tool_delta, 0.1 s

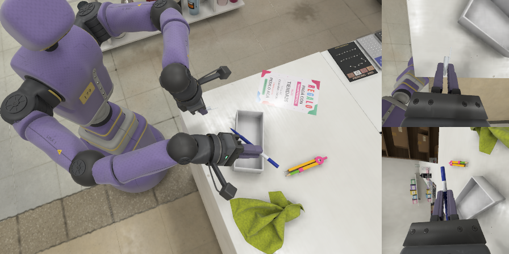R 119 575 182, 92 40 7, -35 87 -35, 7. L -1 627 326, 32 95 7, 29 -2 -96, 8. Camera 693, -5 92 40, 100 5 0

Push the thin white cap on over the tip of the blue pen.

R481498491500500500493 L504490479486496521492
